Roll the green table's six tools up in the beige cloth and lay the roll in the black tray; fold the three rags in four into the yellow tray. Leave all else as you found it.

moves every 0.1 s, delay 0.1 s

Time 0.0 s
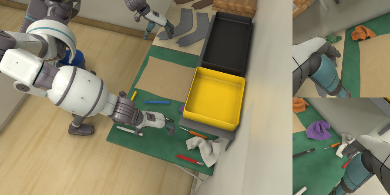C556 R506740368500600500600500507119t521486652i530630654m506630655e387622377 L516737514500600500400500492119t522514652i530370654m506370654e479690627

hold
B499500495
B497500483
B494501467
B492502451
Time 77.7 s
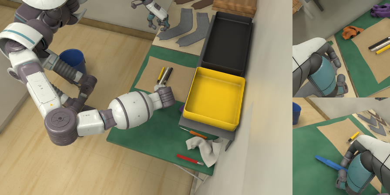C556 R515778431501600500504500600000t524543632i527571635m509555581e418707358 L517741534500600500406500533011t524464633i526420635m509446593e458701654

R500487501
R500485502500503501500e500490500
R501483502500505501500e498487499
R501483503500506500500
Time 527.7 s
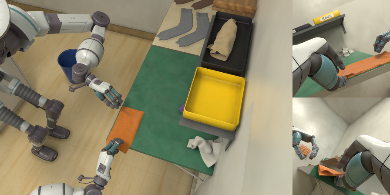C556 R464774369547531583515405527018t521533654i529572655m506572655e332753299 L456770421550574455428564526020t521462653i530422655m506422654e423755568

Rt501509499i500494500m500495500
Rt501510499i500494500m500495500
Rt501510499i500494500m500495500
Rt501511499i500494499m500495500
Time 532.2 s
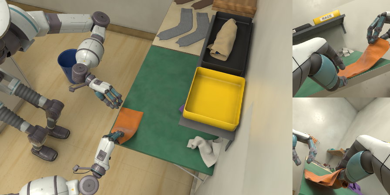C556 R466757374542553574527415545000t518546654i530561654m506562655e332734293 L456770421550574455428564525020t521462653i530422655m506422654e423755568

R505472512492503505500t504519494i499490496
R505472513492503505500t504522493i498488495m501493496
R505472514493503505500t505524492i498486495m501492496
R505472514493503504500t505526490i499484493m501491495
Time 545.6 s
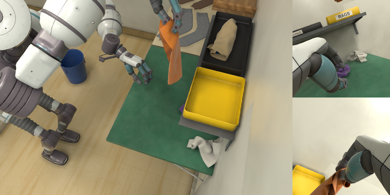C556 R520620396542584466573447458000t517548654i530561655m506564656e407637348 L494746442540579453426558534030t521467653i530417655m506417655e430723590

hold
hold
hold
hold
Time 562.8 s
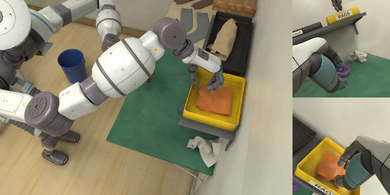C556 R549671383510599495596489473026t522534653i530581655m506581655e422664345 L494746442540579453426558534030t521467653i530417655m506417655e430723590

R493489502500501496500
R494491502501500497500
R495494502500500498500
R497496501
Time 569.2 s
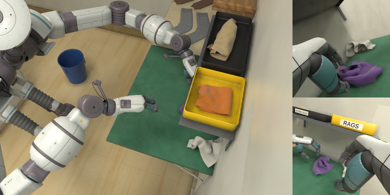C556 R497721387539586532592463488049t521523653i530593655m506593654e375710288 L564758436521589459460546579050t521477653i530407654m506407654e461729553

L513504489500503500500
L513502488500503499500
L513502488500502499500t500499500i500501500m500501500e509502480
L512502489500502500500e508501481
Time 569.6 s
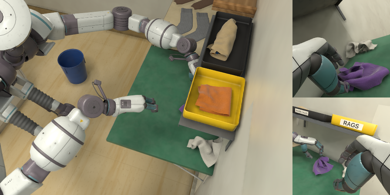C556 R497721387539586532592463488049t521523653i530593655m506593654e375710288 L569759431519589458464546581050t521477653i530407654m506407654e464731545

L510502490500502500500e506501483
L508502491e505502486
L506501494500501499500e504501490
L504501496e502501493
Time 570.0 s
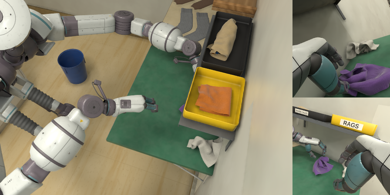C556 R497721387539586532592463488049t521523653i530593655m506593654e375710288 L573760427518589457466546582049t521477653i530408654m506407654e467732538

Le501500497
hold
hold
L500500499500501500500t500499500
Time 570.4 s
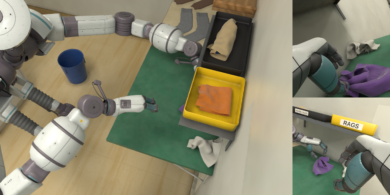C556 R497721387539586532592463488049t521523653i530593655m506593654e375710288 L573760426518589457466546582049t521477653i530408654m506407654e467732538

L501501498500502501500t500495500i500503500m500502500
L502502497501504501500t500499500i499500500m499500500
L503502497502505501500t500494499i500504499m500502499
L503502496502506501500t500499500i500501500m500501500
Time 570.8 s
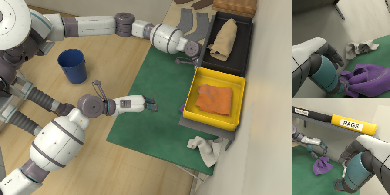C556 R497721387539586532592463488049t521523653i530593655m506593654e375710288 L574761425516589457469546584045t521474653i530409654m506408654e468732534

L503503496502506500500t500498500
L502504496502506500500t501492499i500505500m500503500
L501503497502505501500t500499500i500501500m500502500
L501503497502504501500t500499500m500501500
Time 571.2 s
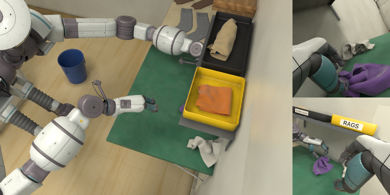C556 R497721387539586532592463488049t521523653i530593655m506593654e375710288 L575762424511590458476543587037t522469653i530413654m506411654e470732527

L501504498502503500500t500497500i500502500m500502500
L501505498502502500500t499501500i500502500
L501505498501502500500t500497500m500501500
L501506498501502500500t499502500
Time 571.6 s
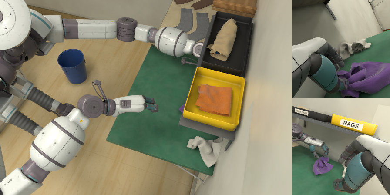C556 R497721387539586532592463488049t521523653i530593655m506593654e375710288 L575764423509591460480541589034t522468653i530414654m506413654e471732523

L501507499501502500500i500499500
L501506499501502500500t500497500i500503500m500502500
L501506498501502501500t500500501i500500501m500501500
L501505498t500499500i500503500m500504500
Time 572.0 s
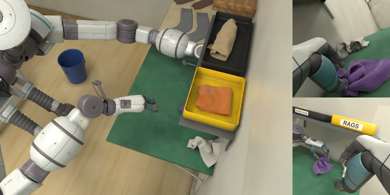C556 R497721387539586532592463488049t521523653i530593655m506593654e375710288 L575767423507592461483540590032t522467653i530415654m506414654e472732520

L501505499501501500500t500496499i500503499m500502500
L501504500t500499500i500502500m500501500
L501503500t500497500i500504500m500502500
Lt500498501m500504501
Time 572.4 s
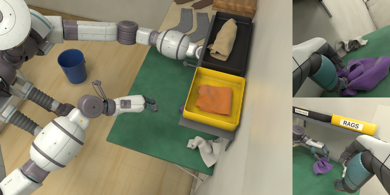C556 R497721387539586532592463488049t521523653i530593655m506593654e375710288 L576769422507592462484539591028t522465653i530417654m506416654e472732518

L500502500t500497500i500505500m500504500
L500502500t500497500i500504500m500505500
Lt500496500i500504500m500506500
L501501499i500505500
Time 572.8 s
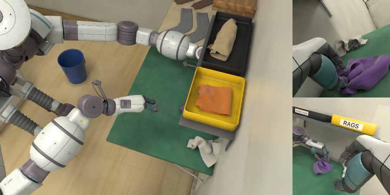C556 R497721387539586532592463488049t521523653i530593655m506593654e375710288 L576769422507592462484539591020t522462653i530423654m506421654e472733518

Lt500497500m500505500
L501501499t500496500i500505500m500506500
Li500505500
L500501500t499496500i500505500m500505500
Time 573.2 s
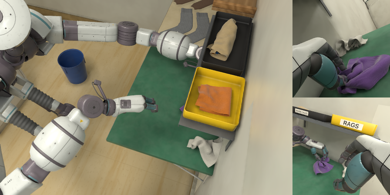C556 R497721387539586532592463488049t521523653i530593655m506593654e375710288 L576770422507592462484539591010t522458653i530428655m506427655e472733517

Lt499496500i500505500m500506500
Lt500496500i500505500m500506500
Lt500496500i500505500m500506500
Lt500495500i500506500m500506500
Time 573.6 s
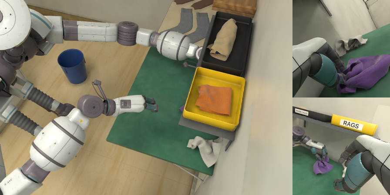C556 R497721387539586532592463488049t521523653i530593655m506593654e375710288 L576770422507592462484539591000t521454653i530434655m506434655e472733517

Lt500495500i500506499
Lt500494500
Lt501492498i500507498m500503498
Lt502482494i499514495m500507497
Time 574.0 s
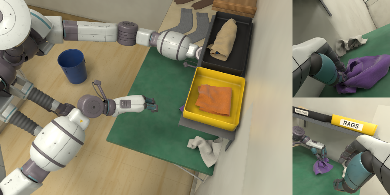C556 R497721387539586532592463488049t521523653i530593655m506593654e375710288 L576770422507592462484539591000t521453655i530435656m506438656e472733517

Lt503473489i498520492m501510495
Lt503470488i498521491m501510495
Lm501508495
hold
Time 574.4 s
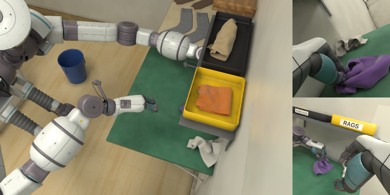C556 R497721387539586532592463488049t521523653i530593655m506593654e375710288 L576770422507592462484539591000t521453654i528437655m506440655e472733517

hold
hold
hold
hold
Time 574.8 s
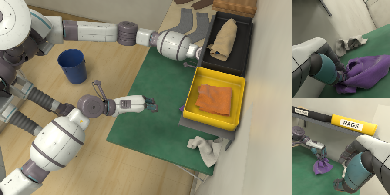C556 R497721387539586532592463488049t521523653i530593655m506593654e375710288 L576770422507592462484539591000t521451654i529437655m506441654e472733517

hold
R500500500501499500500 L499499500500499500500
R500501501503499500500 L498497501499499500500
R500501501504498501500 L496495503499498500500e498498514
R500501502505497501500 L494493505498498500500
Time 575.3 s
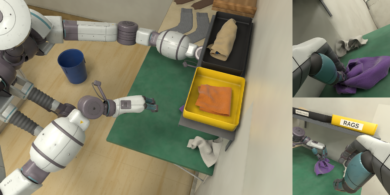C556 R497721388538585536592463488049t521523653i530593655m506593654e374711288 L575769422507592461482539590000t521451654i529437655m506441654e472733520

R500501502506496501500 L492491506498497499500
R500502502507496501500 L490491506498497499500
R500502502507497501500 L489490506499497500500
R500502502507497501500 L489491506499497500500
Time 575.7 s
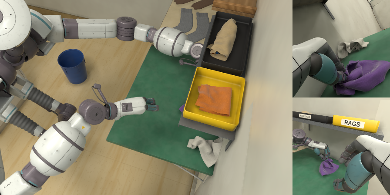C556 R496722389535582545593466490049t521523653i530593655m506593654e372713287 L572765425510591460479541588000t521451654i529437655m506441654e469733530

R500502502507497500500 L487490505499498500500
R500502502508497500500 L485491507499498501500
R500503503508497501500 L482489507500497501500
R500502502508497501500 L479489508500497500500e491492528
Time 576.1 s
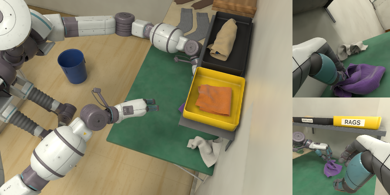C556 R496722390532577555594468490049t521523653i530593655m506593654e370716287 L566761427511591460475542587000t521451654i529437655m506441654e466732539

R499503503509497501500 L477487509500497500500e489490530
R499503502509497501500 L475488511500497500500e488490530
R500503502509497500500 L473488511500497501500
R501502503509497500500 L472488511500498501500
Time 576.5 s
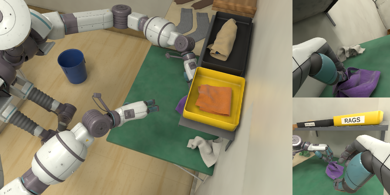C556 R496723392529570566595470490049t521523653i530593655m506593654e368719286 L555756432514591461471542586000t521451654i529437655m506441654e461728552

R500503504510497500500 L472486510500498501500
R500502504510498501500e495507498 L473485510500498500500
R499504503510498501500e496507499 L474484510500498500500
R500503503511498500500e497508500 L474484509500498501500
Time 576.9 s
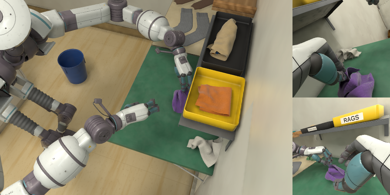C556 R496724394526560576595472490049t521523653i530593655m506593654e367722286 L544750436515591462468541585000t521451654i529437655m506441654e455724563

R500504503511498500500 L476483508501498501500
R500504503511498500500 L479482507501498501500e490485516
R499504503511498500500 L482480507e491485514
R499503504511499500500 L483477506500499501500
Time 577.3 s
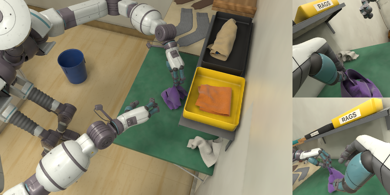C556 R496725395524547585596474488049t521523653i530593655m506593654e366726286 L535742439516591463465541584000t521451654i529437655m506441654e451718571

R500504504511499501500 L483475505501498501500
R500504504511499501500 L483471503
R500504504511500501500 L484469503501499501500
R499504504511500500500 L485468503501499501500
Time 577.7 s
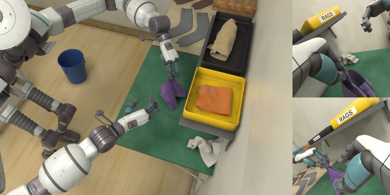C556 R496726397522534591596477485049t521523653i530593655m506593654e365732287 L528731441516592464463539584000t521451654i529437655m506441654e448713574

R499504504511500500500 L485465502501499501500
R500505504511500500500 L486464502501499500500e498484503
R500504505511500500500 L487464502501499500500e498483503
R499504504511500501500 L488465502501499501500
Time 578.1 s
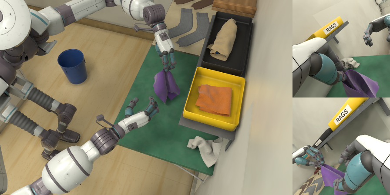C556 R495727400522519596596479482049t521523653i530593655m506593654e365738289 L523716442516592466461538584000t521451654i529437655m506441654e447707576

R499504504511501501500e499521506 L489465501
R499503504511501501500e498526508 L490466500
R499504505511501501500e498530510 L491465500
R499504504510501501500e497530511 L492464500
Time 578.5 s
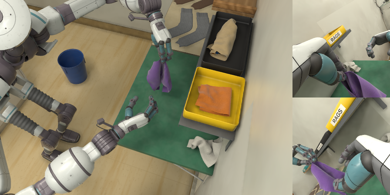C556 R495727401523504597596484478049t521523653i530593655m506593654e364748292 L518701442516593466460537584000t521451654i529437655m506441654e448702575

R499504505510501500500 L492461500
R499503504510502500500e496539518 L492459500
R499503505510502501500e495547523 L492458499
R500504503509502502500e494548526 L492458499
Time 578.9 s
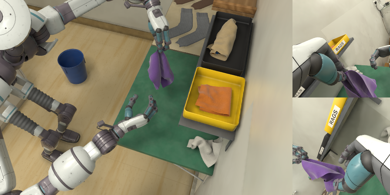C556 R495728403525491596596488474049t521523653i530593655m506593654e362763298 L515685442516593466460537584000t521451654i529437655m506441654e450696572

R500503503509502501500e495544527 L492458499
R499503503509502501500 L493460499
R499503504509502501500 L494462499
R499503504509502501500 L495465499e504482490
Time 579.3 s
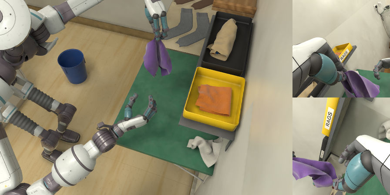C556 R494729405528480594595494470049t521523653i530593655m506593654e360780309 L512668442516593466460538584000t521451654i529437655m506441654e453690567

R500504504508502502500 L495470499
R499503503508502502500 L496476499
R499502502506502501500 L497483499
R500502502504502500500 L499489500
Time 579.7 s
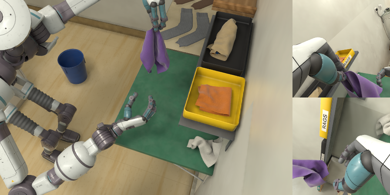C556 R494730406531471591595499467049t521523653i530593655m506593654e358793321 L510657441516593466460537584000t521451654i529437655m506441654e454684564

R500500501502501500500 L500495500
R500500501
hold
hold
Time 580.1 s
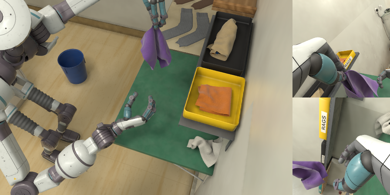C556 R494730406532469590594500467049t521523653i530593655m506593654e358795324 L510656441516593466460537584000t521451654i529437655m506441654e454684564

hold
hold
hold
hold
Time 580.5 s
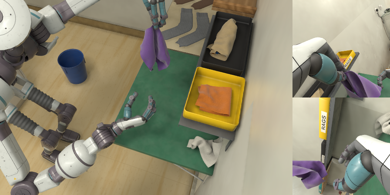C556 R494730406532469590594500467049t521523653i530593655m506593654e358795324 L510656441516593466460537584000t521451654i529437655m506441654e454684564

hold
hold
hold
hold
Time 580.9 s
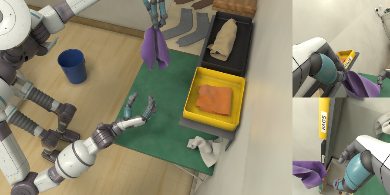C556 R494730406532469590594500467049t521523653i530593655m506593654e358795324 L510656441516593466460537584000t521451654i529437655m506441654e454684564

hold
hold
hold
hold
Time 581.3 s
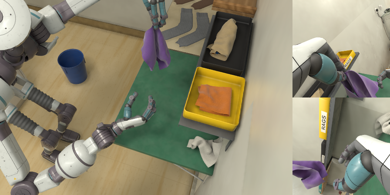C556 R494730406532469590594500467049t521523653i530593655m506593654e358795324 L510656441516593466460537584000t521451654i529437655m506441654e454684564

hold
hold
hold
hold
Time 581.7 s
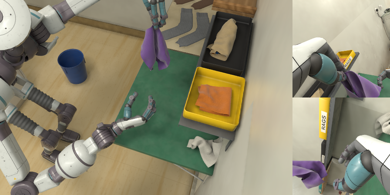C556 R494730406532469590594500467049t521523653i530593655m506593654e358795324 L510656441516593466460537584000t521451654i529437655m506441654e454684564

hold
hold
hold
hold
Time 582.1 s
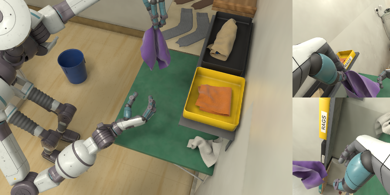C556 R494730406532469590594500467049t521523653i530593655m506593654e358795324 L510656441516593466460537584000t521451654i529437655m506441654e454684564

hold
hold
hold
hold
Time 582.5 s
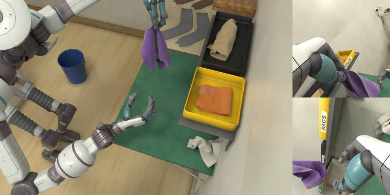C556 R494730406532469590594500467049t521523653i530593655m506593654e358795324 L510656441516593466460537584000t521451654i529437655m506441654e454684564

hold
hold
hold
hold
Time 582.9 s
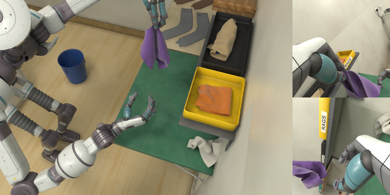C556 R494730406532469590594500467049t521523653i530593655m506593654e358795324 L510656441516593466460537584000t521451654i529437655m506441654e454684564

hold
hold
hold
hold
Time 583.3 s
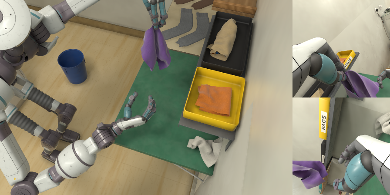C556 R494730406532469590594500467049t521523653i530593655m506593654e358795324 L510656441516593466460537584000t521451654i529437655m506441654e454684564

R501498502501499500500 L500499500
R503496503502497500500t500501500i500499500m500499500 L500497500
R504494505503496500500 L500494500
R505493505503496500500 L500492500
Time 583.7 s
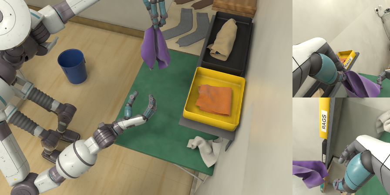C556 R495728407529467590595501470048t521524653i530592655m506593654e360791321 L511655441516593466460537584000t521451654i529437655m506441654e454683563

R505493507503496500500m500499500 L500491500
R505491506503495499500t500501500i500499500m500499500 L500489500
R505490509503494499500 L500488500
R507491506503495500500t500502500m500499500 L500486500
